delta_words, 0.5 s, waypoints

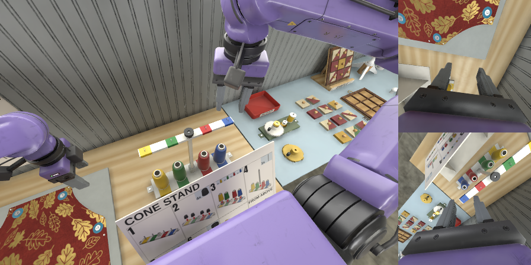R 75 274 282, -1 100 0, -99 -1 11, 42. L -349 464 183, 0 100 0, -42 0 91, 59. Base. Head -25 54. Camera 635, 0 81 59, 100 0 0

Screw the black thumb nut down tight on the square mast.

R right 8 up 2 away 2 tipright 1 L near 1 tipaway 0
